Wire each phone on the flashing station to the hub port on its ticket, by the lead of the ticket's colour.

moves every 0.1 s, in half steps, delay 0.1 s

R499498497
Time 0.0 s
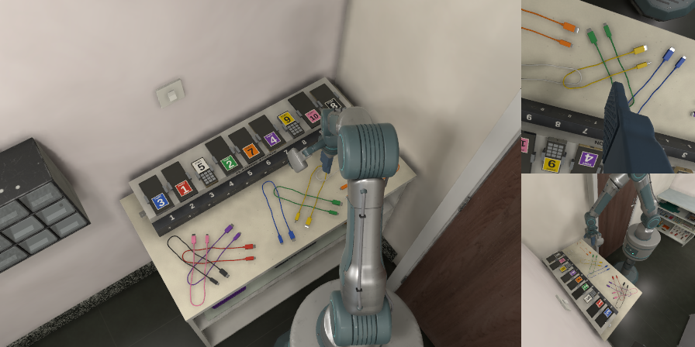C561 R536835438500600500416500445090e540701372

E499510
E497535
E495565
E494585
E494583
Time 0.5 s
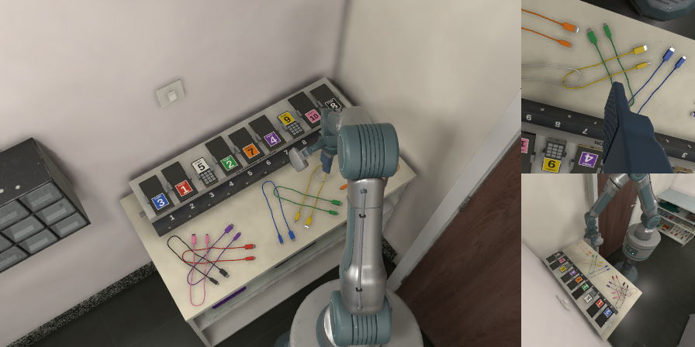C561 R536836438500600499416500445090e540701372

E496559
hold
hold
hold
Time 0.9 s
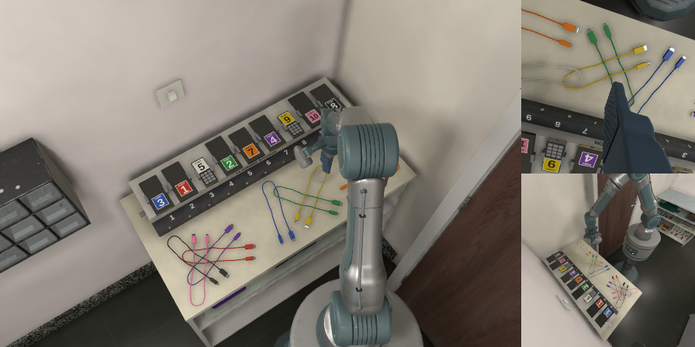C561 R536836438500600499416500445090e540701372

hold
hold
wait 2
B503493500
B508480501
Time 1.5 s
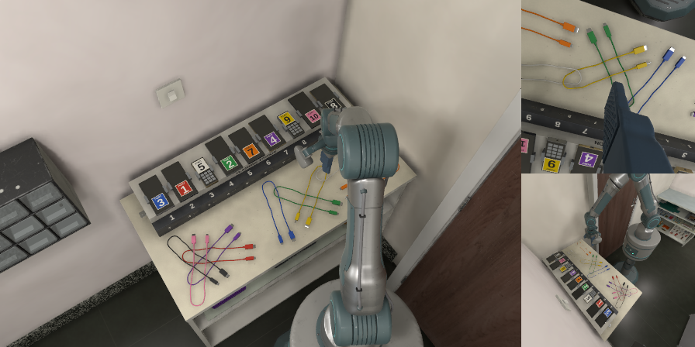C561 R536836438500600499416500445090e540701372

B514465501
B519454502
B522447502
B522447502
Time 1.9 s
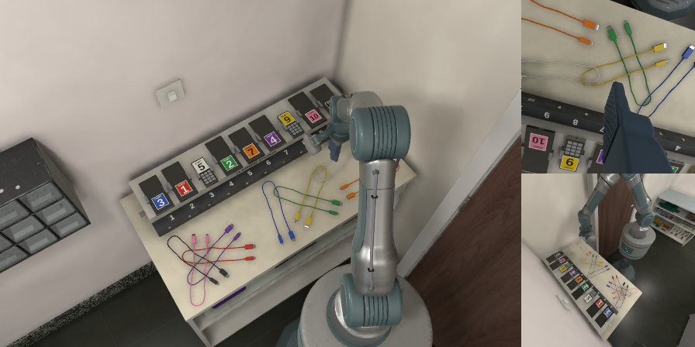C561 R545836451500600499417500445090e547701384

B520452501
B516462501
B510475501
hold
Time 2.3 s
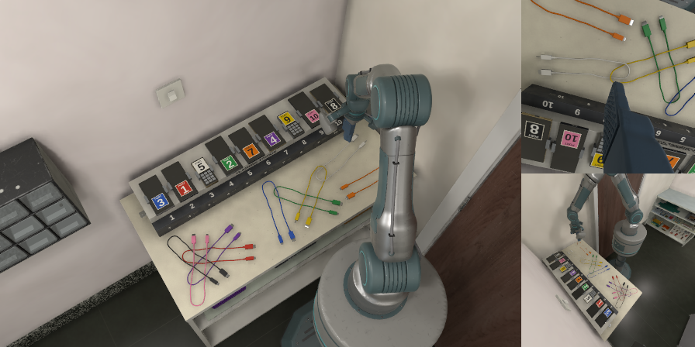C561 R556836468500600499417499444090e559700401

hold
hold
hold
hold
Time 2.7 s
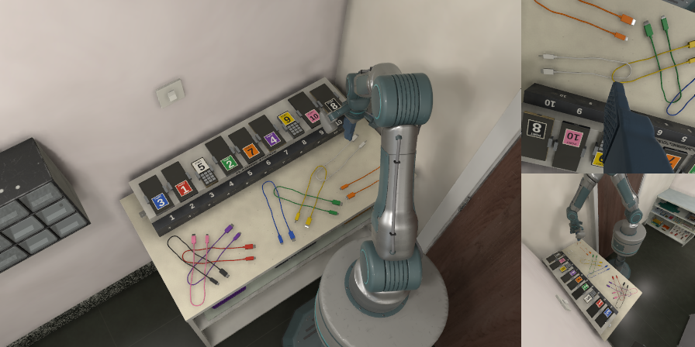C561 R556835468500600500417500444090e560700403

hold
hold
hold
R501510506508512503500
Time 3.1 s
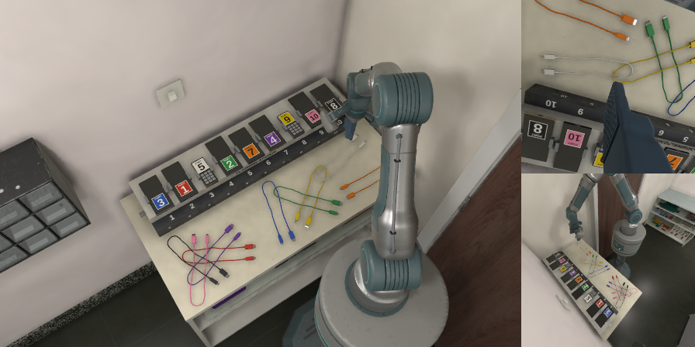C561 R557836469500600499417500444090e560701403

R505528515514524507500
R507546526523538512500
R508558532530548512460
R512566536535556510460
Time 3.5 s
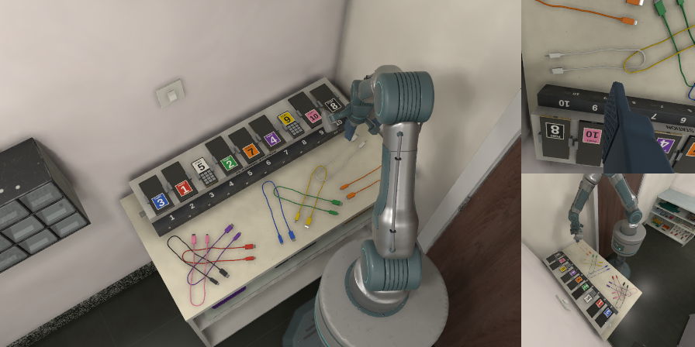C561 R558843473495599511408500462090e562702405

R513570541538558507460
R514572543539556507460
R514574544540556505469
R517576544542554501500
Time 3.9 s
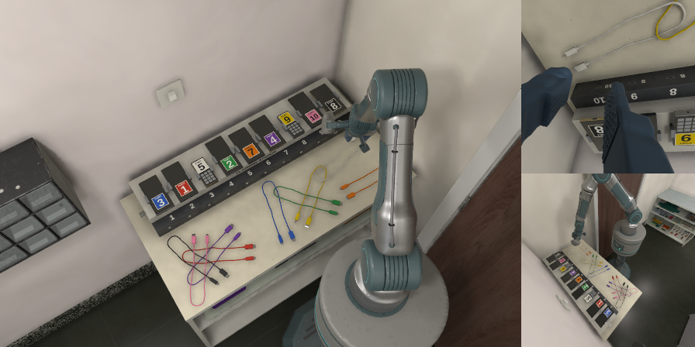C561 R560858482500593537400499501032e562710414

R520576544546554498500
R519576545549550492500
R520576544551546488500
R519572542552540485500
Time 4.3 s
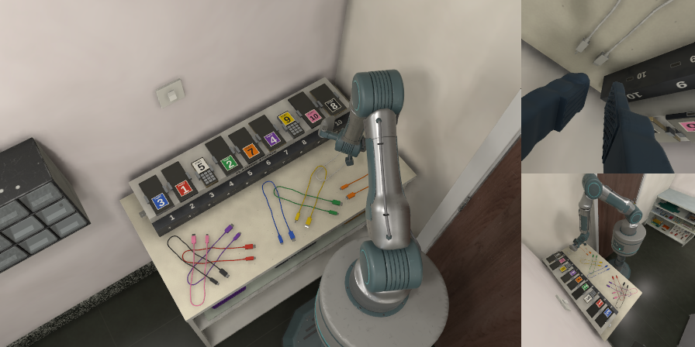C561 R565874491520577560407496537020e556728428

R517564536552534485500
R511546527543526486500
R507530516532516490500
R503512506519508494500
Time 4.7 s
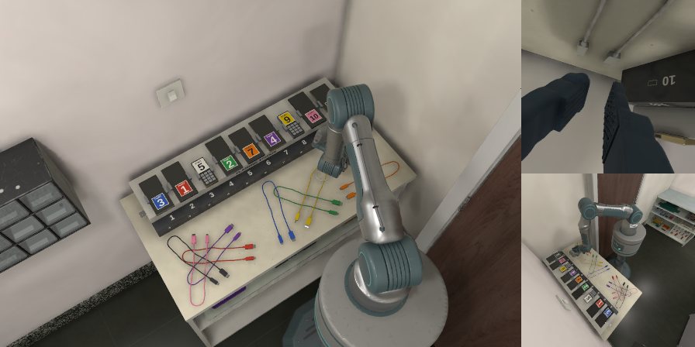C561 R568887498541553574417489554020e545755439

R502502501
hold
hold
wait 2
R498496496
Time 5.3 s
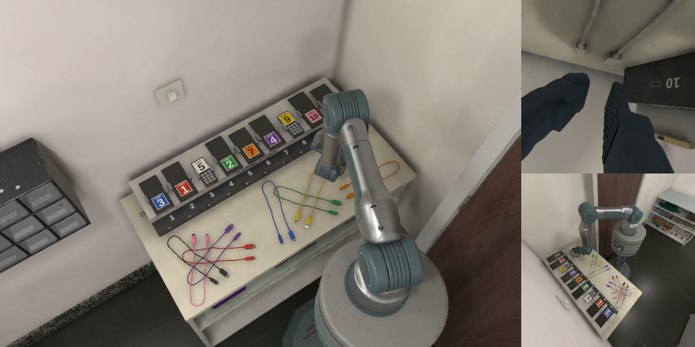C561 R568888499544548576417488555020e542761440

R498494496
hold
hold
hold
R503502506
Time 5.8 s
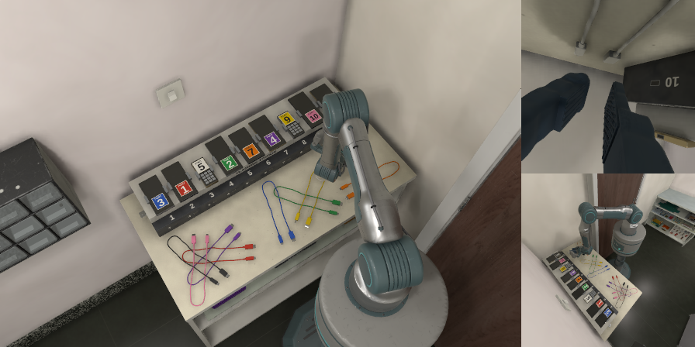C561 R568888499543548576417488555020e542761440

R508508519
R512516535
R516522544500500498500
R514526540
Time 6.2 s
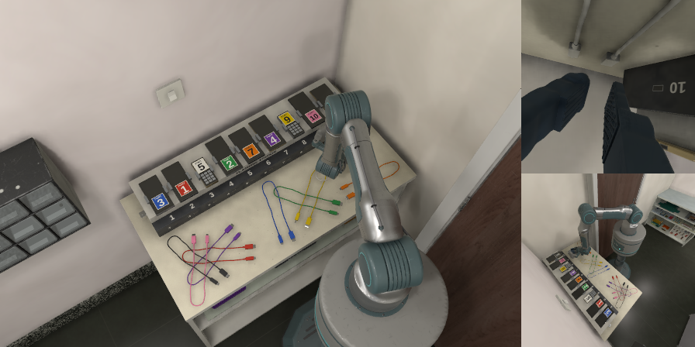C561 R570890504544548576417488555020e544763441

R509530525
R503526510500500500500
R500520500
R500512498
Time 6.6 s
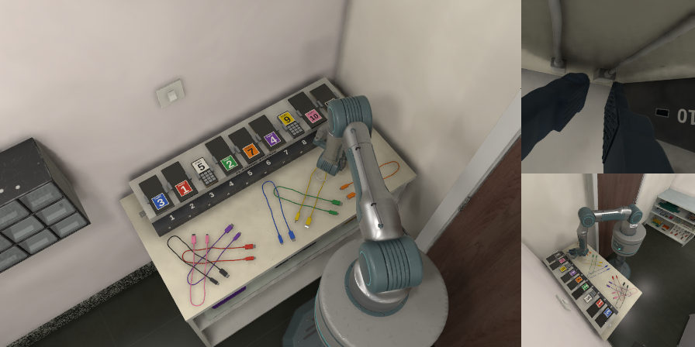C561 R572897509544548576418489555020e546771442

R502510496500500500480
hold
R500500498
hold
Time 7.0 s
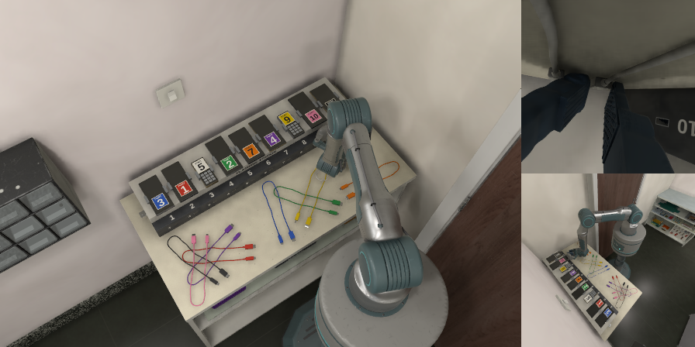C561 R572898509545548576418489556016e547773442

R498500498
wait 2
R498496498
R498490498
R498482498
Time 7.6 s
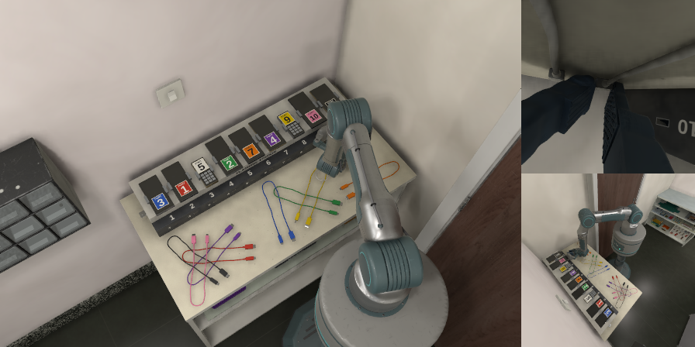C561 R572898509545548576418489556014e547773442

R500472498
R500468496
R500468496
R500478498500500500500
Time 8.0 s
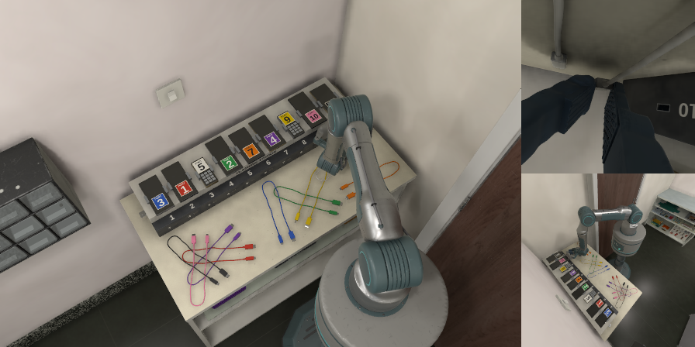C561 R572894509544548576417489555014e547769442

hold
hold
hold
R493484493494496501500
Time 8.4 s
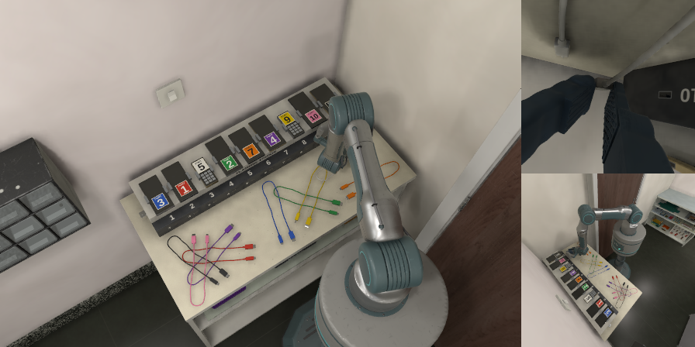C561 R572892509544548576417489555014e547767442

R485470488486492502500
R476448480475486502500
R466434473468478504500
R458418466462470504500
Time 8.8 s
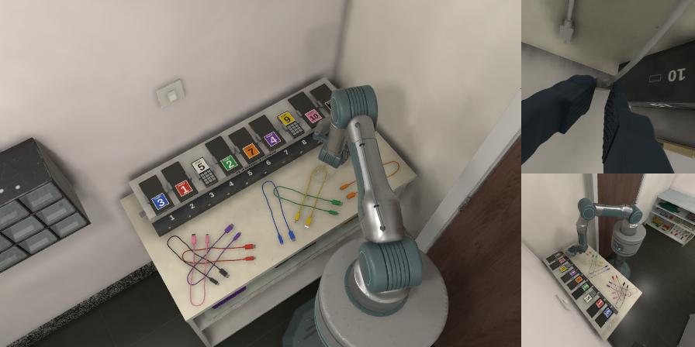C561 R569885507538558572414494550014e547757440

R453410461460464503500
R450404460461460505500
R449404460464460506500
R451402460468458505500
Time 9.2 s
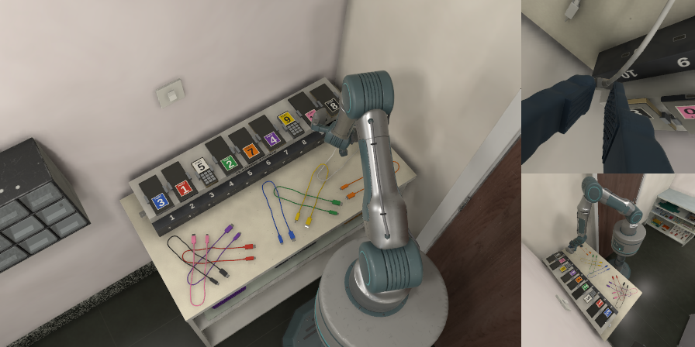C561 R559867500519576561404503527014e551730429

R453400461470454504500
R459400461474454505500
R464402463478456505500
R469402463482454504500
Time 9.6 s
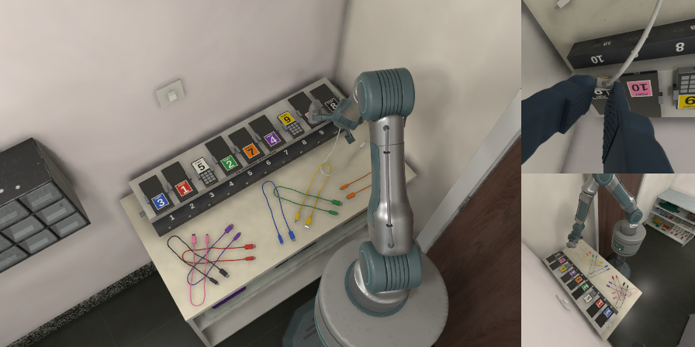C561 R550847492500587549400502496014e555710414

R471396461482452502500
R474392461483448503500
R476392461485446503500
R475392462488446504500
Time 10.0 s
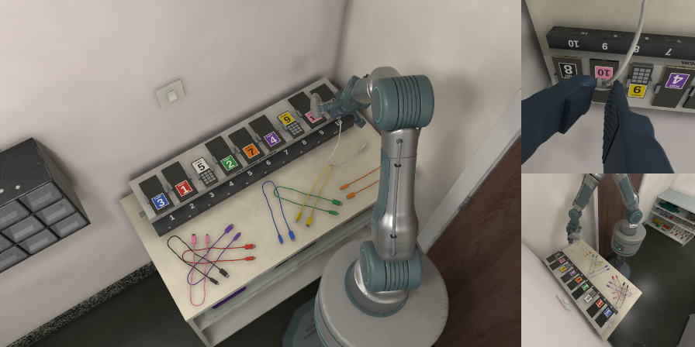C561 R544827485483592535408498462014e559698399

R474392463488446502500
R475390462488444501500
R475390461488442500500
R475390460490440500500
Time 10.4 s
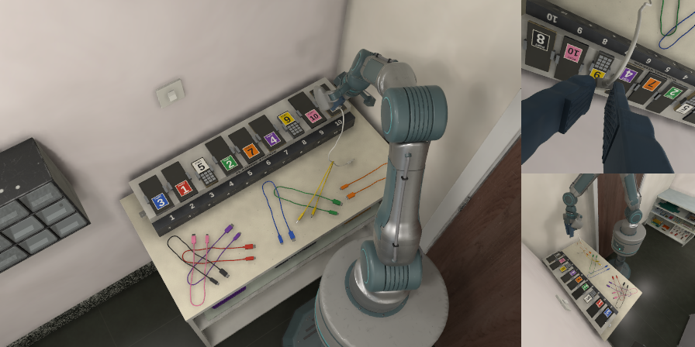C561 R539805478472594519429493430014e561691387

R476390461492438500500
R477390462492438499500
R478392462490438497500
R480400465491444496500
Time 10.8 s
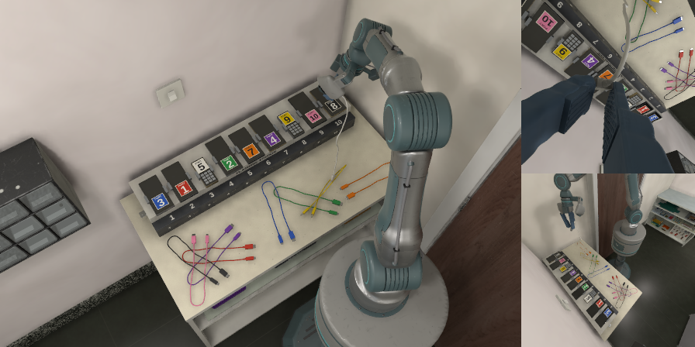C561 R534783470468595500464489407014e561688381

R482412469492450497500
R487434475493462498500
R491454482496474499500
R496474489496486501500
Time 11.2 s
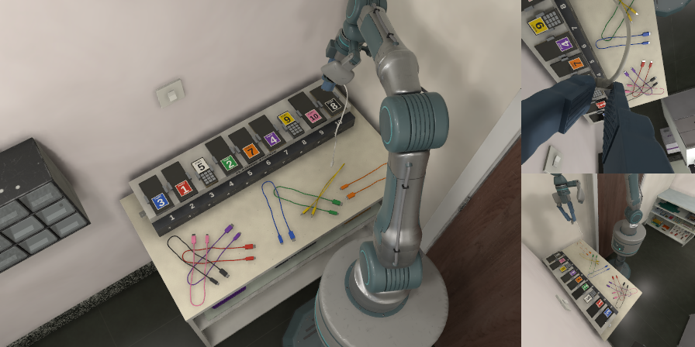C561 R531767465472595486495484401014e560688380

R497488494
hold
hold
hold
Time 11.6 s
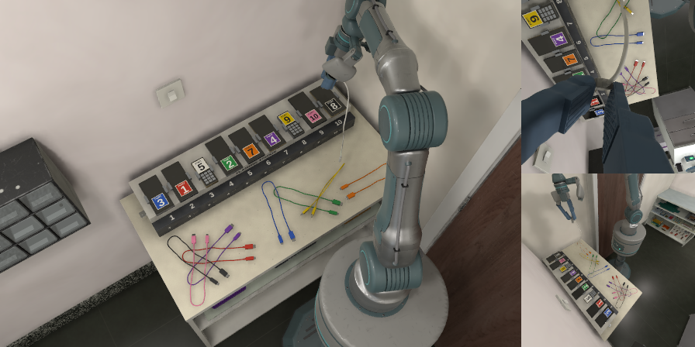C561 R531765465472595484499483401014e559688381

hold
hold
hold
hold
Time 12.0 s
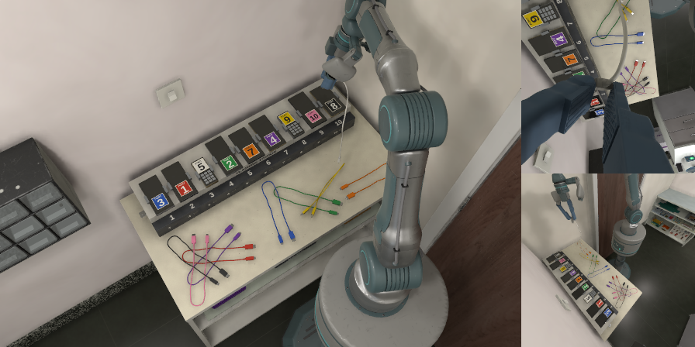C561 R531765465472595484499483401014e559688381

hold
hold
hold
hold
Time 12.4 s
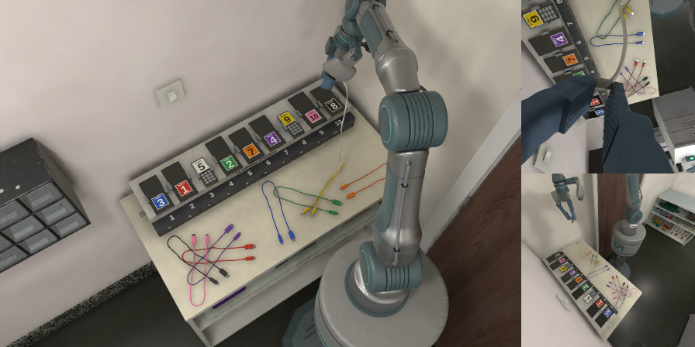C561 R531765465472595484499483401014e559688381

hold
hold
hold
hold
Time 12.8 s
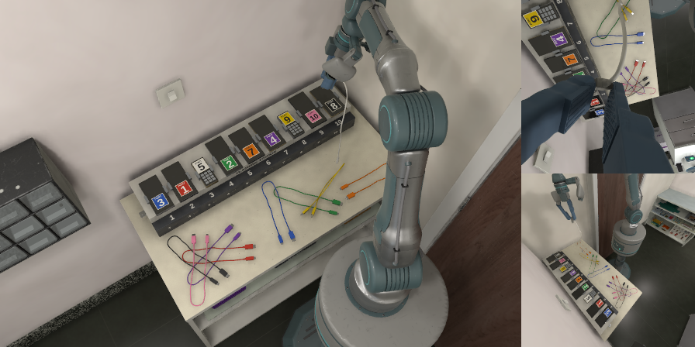C561 R531765465472595484499483401014e559688381

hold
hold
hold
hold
